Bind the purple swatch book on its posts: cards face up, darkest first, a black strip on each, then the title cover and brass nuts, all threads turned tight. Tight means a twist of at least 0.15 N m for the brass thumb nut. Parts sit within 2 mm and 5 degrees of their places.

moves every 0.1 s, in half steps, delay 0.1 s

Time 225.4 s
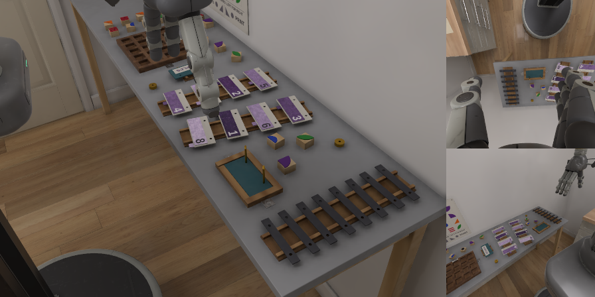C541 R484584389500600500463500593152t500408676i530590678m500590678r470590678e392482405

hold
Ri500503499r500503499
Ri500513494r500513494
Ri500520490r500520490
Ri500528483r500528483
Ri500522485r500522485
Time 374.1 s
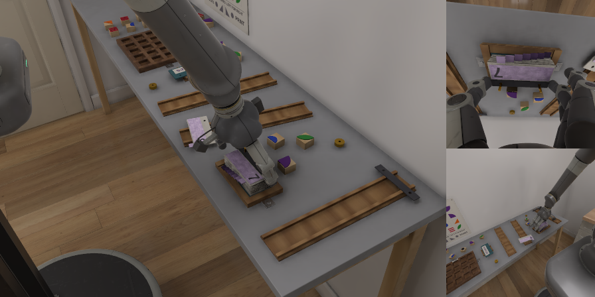C541 R508667428524596517450497586117t500429676i530595676m500569678r470594676e443518391

Rt500496501m500503501
Rm500503501
Rt500497500i500506498m500505500r500506497
Rt500497500i500517491m500505499r500518491
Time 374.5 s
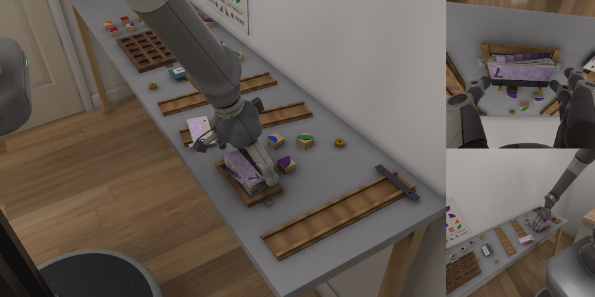C541 R508667428524596517450497586125t500425676i530598675m500574679r470597675e443518391

R500492500t500497500i500520489r500520489
R500470500t500496500i500516490m500503499r500519488
R493450508t500497500i500514490r500512490
R478442531498504503500i500510492r500510492
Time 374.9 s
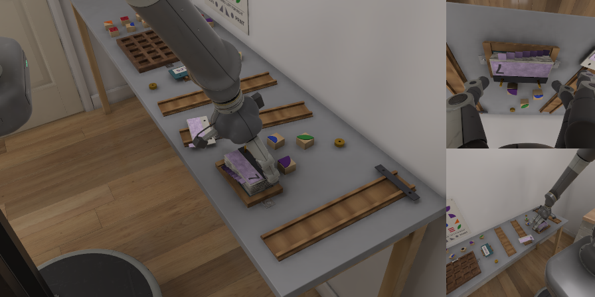C541 R507659429524596517451497587133t500420676i530619662m500577678r470619662e440514390

R464450555496508507500t500499500m500501500
R450474580494512510500i500504497
R441496588493514512500r500501499
R437504591492516514500i500501499
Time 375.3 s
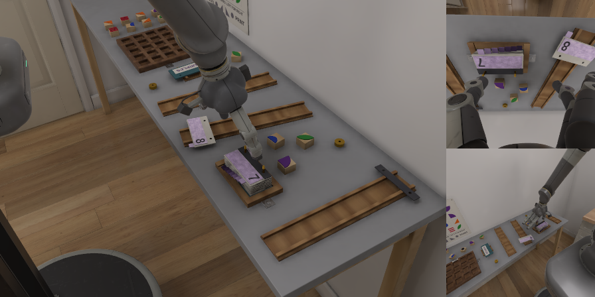C541 R495655447518598511459497591134t500420676i530623658m500578678r470624658e437506406

R437504591492516514500
R440508590492516514500i500502498r500502498
R443520585494514515500
R452540572494514515500
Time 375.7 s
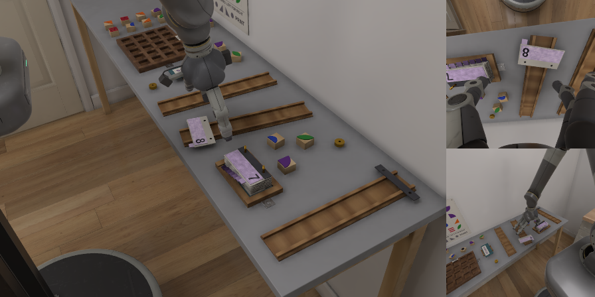C541 R484657464509599505470498595134t500420676i530623659m500578678r470623659e438505425

R466552552496512511500
R482550527498508508500
R494538506
R498518499
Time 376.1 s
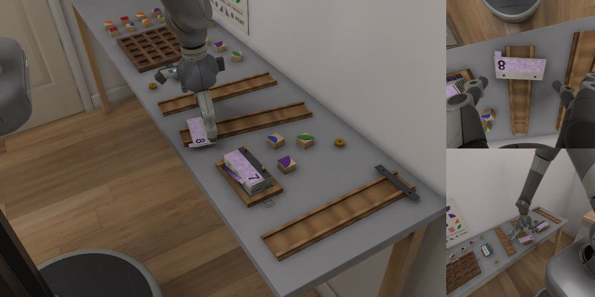C541 R479667471503600502476499597134t500420676i530623659m500578678r470623659e444512434

hold
hold
hold
R502516501t500501500i500502498m500498500r500502498
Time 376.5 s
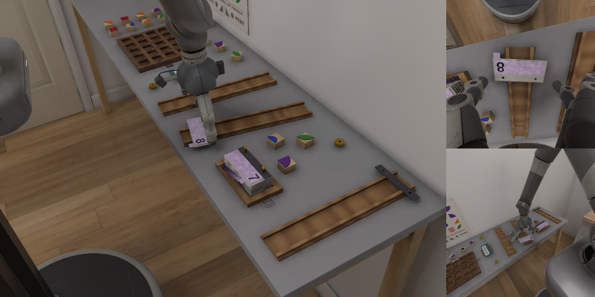C541 R479668471503600502476499597134t500420676i530623659m500578678r470623659e444512434

R501532503500498500500t500504501i500501499m500493502r500501499
R499534502t500501500i500502498m500498500r500502498
R501526503t500503500i500502498m500495501r500502498
R500514500t500498499i500503497m500502499r500503497
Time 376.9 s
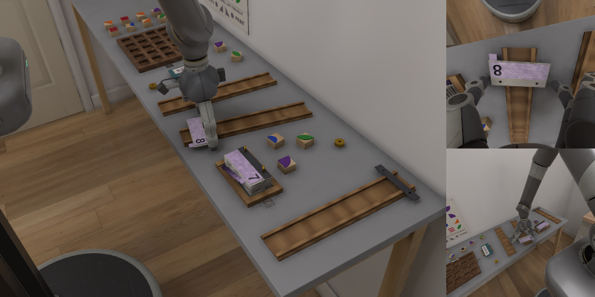C541 R479674472503600502475499597128t500422677i530622660m500574679r470622660e447517437

Rt500499499i500504496r500504496
hold
hold
Rt500509500i500503497m500492500r500503497
Rt500503501m500497501
